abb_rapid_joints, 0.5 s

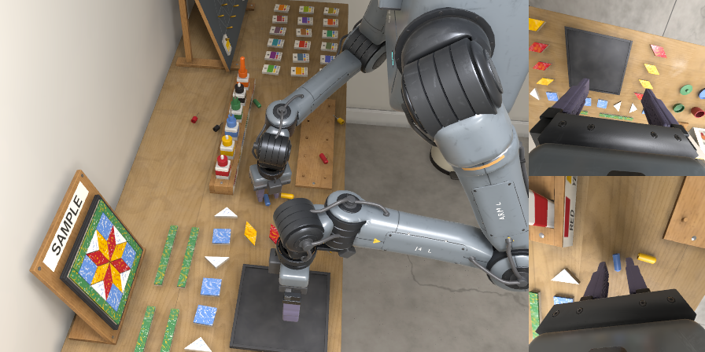R joints 6 16 -50 88 -36 -83 -28, 310 -88 40, 8 -19 -98, -92 -39 0, 33. L joints -36 7 -1 136 28 -101 -23, 220 290 209, 0 0 -100, 0 100 0, 94. Torso joints 695. Base. Camera 218 822 1119, 7 -67 -74, -99 -11 0
T_ROB_R: MoveAbsJ [5.8,16.3,-50.0,87.8,-35.9,-82.9,-27.7], vmax, fine, tool0;
T_ROB_R: g_MoveTo 32.8;
T_ROB_L: MoveAbsJ [-36.3,7.0,-1.1,135.9,28.1,-100.6,-22.6], vmax, fine, tool0;
T_ROB_L: g_MoveTo 94.0;
Set_torso [694.8];
Set_base [0.0,0.0,0.0];

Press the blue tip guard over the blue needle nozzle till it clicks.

T_ROB_R: MoveAbsJ [8.0,15.6,-53.0,82.3,-32.6,-79.4,-26.2], vmax, fine, tool0;
Set_base [0.1,0.0,0.0];
